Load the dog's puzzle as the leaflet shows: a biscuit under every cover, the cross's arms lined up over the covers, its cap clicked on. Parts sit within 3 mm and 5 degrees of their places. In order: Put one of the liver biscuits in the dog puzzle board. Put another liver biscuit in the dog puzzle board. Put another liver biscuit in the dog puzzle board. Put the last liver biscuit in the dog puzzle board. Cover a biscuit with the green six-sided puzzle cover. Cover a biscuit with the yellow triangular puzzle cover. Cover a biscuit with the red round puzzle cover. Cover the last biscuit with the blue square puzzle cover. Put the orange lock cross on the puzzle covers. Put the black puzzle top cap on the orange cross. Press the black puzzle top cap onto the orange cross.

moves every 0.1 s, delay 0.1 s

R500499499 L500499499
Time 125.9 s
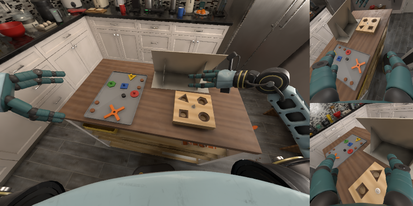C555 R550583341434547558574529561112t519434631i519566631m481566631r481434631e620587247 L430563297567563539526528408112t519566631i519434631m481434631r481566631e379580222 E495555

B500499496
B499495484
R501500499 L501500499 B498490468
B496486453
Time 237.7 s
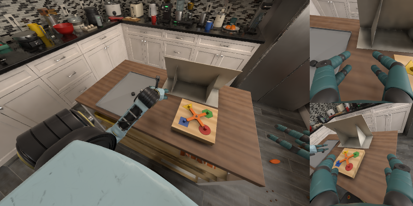C552 R608584282487547587596529499112t519434631i519566631m481566631r481434631e600588166 L505615364523560577596499472048t519532631i519468631m481468631r481532631e439622282 E535551

L440512531501495500500e469491492
L440513531501495500500e472490492
L440514531501495501500e476490493
L441514531501495500500e479490495
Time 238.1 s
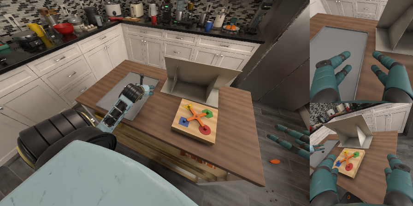C552 R608584282487547587596529499112t519434631i519566631m481566631r481434631e601588166 L484619375518560578597499478048t519532631i519468631m481468631r481532631e428618279 E535551

L445516528501495500500e482491496
L451518524501496500500
L466520517
L480520509500498501500
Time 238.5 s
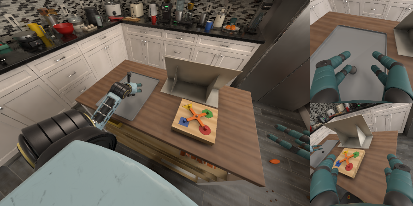C552 R608584282487547587596529499112t519434631i519566631m481566631r481434631e601588166 L464625385514559579598499483048t519532631i519468631m481468631r481532631e421615277 E535551

L491514503
hold
hold
hold
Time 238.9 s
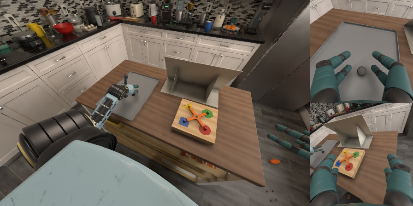C552 R608584282487547587596529499112t519434631i519566631m481566631r481434631e601588166 L459630388513559580599500484048t519532631i519468631m481468631r481532631e420615276 E535551

hold
hold
L500500499
L501500499
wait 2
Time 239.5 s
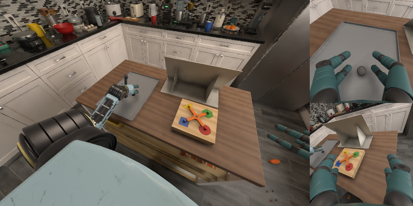C552 R608584282487547587596529499112t519434631i519566631m481566631r481434631e601588166 L459631388513559580599500484048t519532631i519468631m481468631r481532631e420615276 E535551

hold
L499509499
L499517499501500499500
L500522499
L500520499
